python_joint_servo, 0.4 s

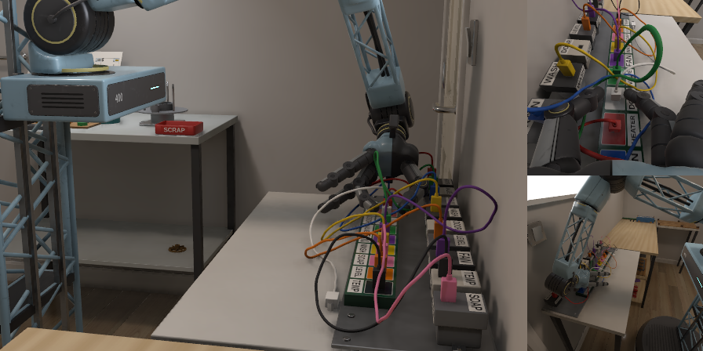R joints 1 65 29 98 103 -88 76, 685 -6 54, -1 -85 -53, -100 2 0, 32, tips 0 -31 176, 30 124 158, 0 25 178, -30 124 158. Torso joints 597. Base. Camera 673 -1274 394, -17 96 -22, 98 18 0
arm.servo_j([0.022, 1.131, 0.501, 1.705, 1.789, -1.530, 1.318])
arm.gripper.move(0.032)
arm.move_thumb(0.000, -0.031, 0.176)
arm.move_index(0.030, 0.124, 0.158)
arm.move_middle(0.000, 0.025, 0.178)
arm.move_ring(-0.030, 0.124, 0.158)
torso.move(0.597)
base.move(0.000, 0.000, 0.000)

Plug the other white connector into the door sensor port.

arm.servo_j([-0.009, 1.088, 0.534, 1.703, 1.843, -1.572, 1.302])
arm.gripper.move(0.029)
arm.move_thumb(0.000, -0.028, 0.176)
arm.move_index(0.030, 0.125, 0.157)
arm.move_ring(-0.030, 0.125, 0.157)
